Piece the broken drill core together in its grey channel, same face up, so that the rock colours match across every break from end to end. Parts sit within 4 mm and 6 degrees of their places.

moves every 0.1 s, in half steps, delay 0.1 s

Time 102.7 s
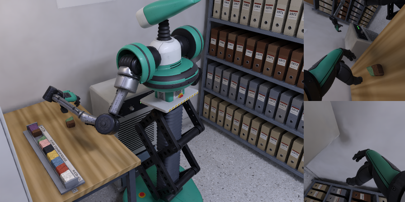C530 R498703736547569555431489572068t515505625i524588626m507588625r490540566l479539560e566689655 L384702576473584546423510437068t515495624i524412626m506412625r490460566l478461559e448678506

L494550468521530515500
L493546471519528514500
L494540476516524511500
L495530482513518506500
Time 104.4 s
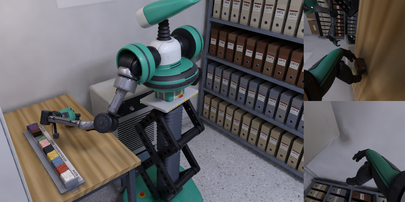C530 R498703736547569555431489572068t515505625i524588626m507588625r490540566l479539560e566689655 L381724578480570568408511462048t515485624i524422626m506422625r490460566l478461559e444682515

Lt500504500i500509500m500512500
Lt501494499i499505499m500502499
Lt502482496i499506498m500504497r500500497l501499498
Lt503472494i499507498m500505497
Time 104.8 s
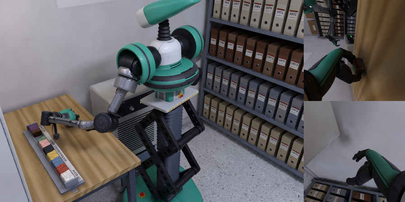C530 R498703736547569555431489572068t515505625i524588626m507588625r490540566l479539560e566689654 L381725579480570568408510462043t514485625i524427626m506428626r490460566l478461559e444682515

Lt503475495r500500497l501499497
L502494499t503475495i499512498m500510498r500500497
L503480501m500511497l500500498
L502458499500498500500t503480496i499512498m500509498r500500497l500500498
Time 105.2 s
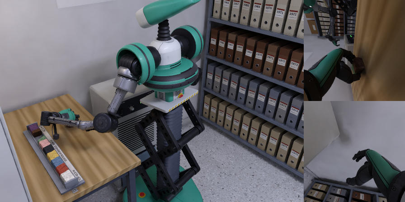C530 R498703736547569555431489572068t515505625i524588626m507588625r490540566l479539560e566689654 L381725579480571568408511462041t515481624i524425626m506427625r490460562l479460556e444682514

L499436498500492500500t502479495m500510497l500500498
L497432492500482500500r500499497l500499498
L495448489500472500500t501477494i498514497l500499498
L493468485502462499500m500510497r500499498l500499498
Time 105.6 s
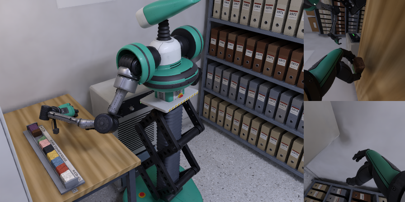C530 R498703736547569555431489572068t515505625i524588626m507588625r490540566l479539560e566689655 L380713578474571566412510454041t516482624i524425626m506427625r490460558l478459553e448681511

L491482487502458499500r500499498l500499498
L491490487501458502500t501477495
L491494487501460502500
L491494487500458500500r499498499
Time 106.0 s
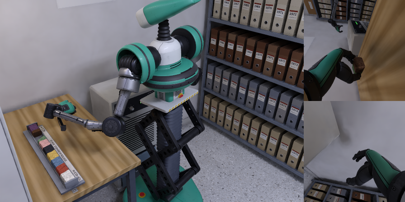C530 R498703736547569555431489572068t515505625i524588626m507588625r490540566l479539560e566689655 L378710575456570556428510431041t516482624i524425626m506427625r490459556l478458551e458684509

L491494487502458499500
L491496487500458500500
L491498487501458502500
L490496488501458502500
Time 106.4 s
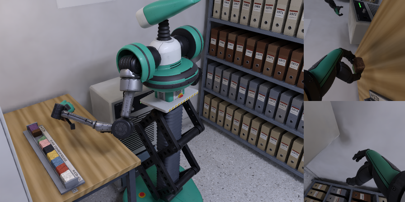C530 R498703736547569555431489572068t515505625i524588626m507588625r490540566l479539560e566689654 L375710572442571541451510414041t516482624i524425626m507427625r490457556l478458551e468687510

L491496489502458499500
L491496489500460500500
L490498488500458500500
L488498489500458500500
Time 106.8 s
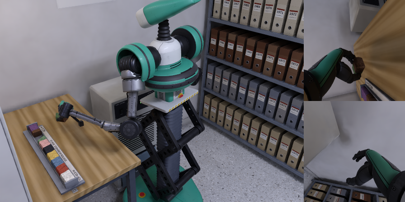C530 R498703736547569555431489572068t515505625i524588626m507588625r490540566l479539560e566689654 L373709569433570523477510403041t516482624i524425626m507427625r490457556l478458551e476689513

L488498489501458502500e529502508
L489498490501460502500e523494492
L489498490500460500500e517492486
L489498490500458500500e512498497
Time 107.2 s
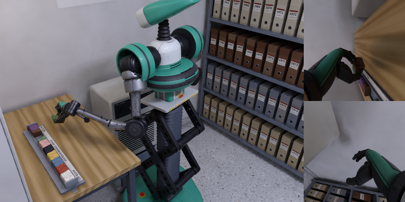C530 R498703736547569555431489572068t515505625i524588626m507588625r490540566l479539560e566689654 L370709566429570503506511401041t516482624i524425626m507427625r490457556l478458551e481689514

L488498489500458500500e511504510
L488500489503458501500e511510524
L486498490501458502500e506514534
L486502490500458500500e504516540
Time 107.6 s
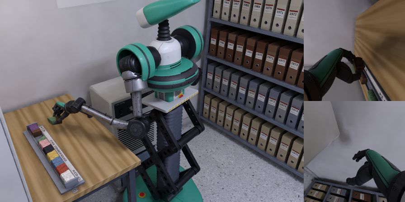C530 R498703736547569555431489572068t515505625i524588626m507588625r490540566l479539560e566689655 L367709563431570483534511407041t516482624i524425626m507427625r490457556l478458551e483690517

L485500488500458500500e498516544
L485500488500458500500e495514544
L485502488500458500500e488514541
L485500488500458500500e483512537
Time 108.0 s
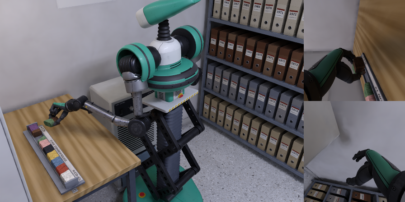C530 R498703736547569555431489572068t515505625i524588626m507588625r490540566l479539560e566689655 L364709560438570464559511420041t516482624i524425626m507427625r490457556l478458551e482693526

L485502488500458500500e477510534
L484500486500458500500e470508527
L482502488500458500500e463506519
L482500488500458500500e455502515
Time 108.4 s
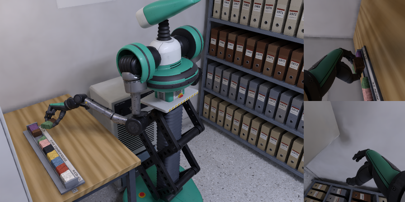C530 R498703736547569555431489572068t515505625i524588626m507588625r490540566l479539560e566689655 L362710558449570450577511438041t516482624i524425626m507427625r490457556l478458551e478695530

L482500488500458500500e449498509
L482500488500458500500e443496504
L484502486500458500500e442496509
L482502488500458500500e443496518
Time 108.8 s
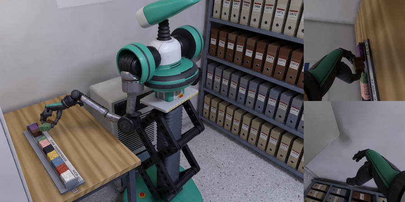C530 R498703736547569555431489572068t515505625i524588626m507588625r490540566l479539560e566689654 L358710554468570436593512466041t516482624i524425626m507427625r490457556l478458551e465694533

L482502488502458499500e445494526
L481502486502458499500e446492530
L483502485500458500500e451490539
L483502485500458500500
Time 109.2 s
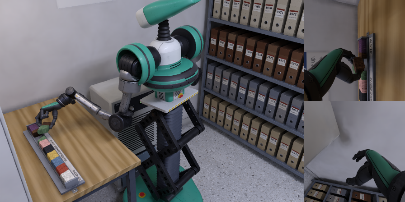C530 R498703736547569555431489572068t515505625i524588626m507588625r490540566l479539560e566689655 L356711551488570430599512495041t516482624i524425626m507427625r490457556l478458551e455693539

L483502485500458500500
L483504485502460499500
L483504485502460499500
L483502485500458500500
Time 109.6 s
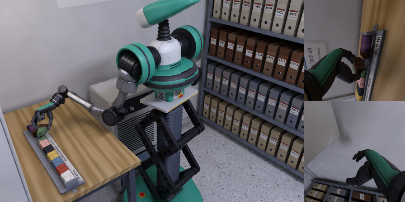C530 R498703736547569555431489572068t515505625i524588626m507588625r490540566l479539560e566689654 L353711548508570429597512523041t516482624i524425626m507427625r490457556l478458551e446690548

L483502485500458500500
L484502486500460500500e450468544
L487502487502466499500e455466537
L489502490502472499500e461470525
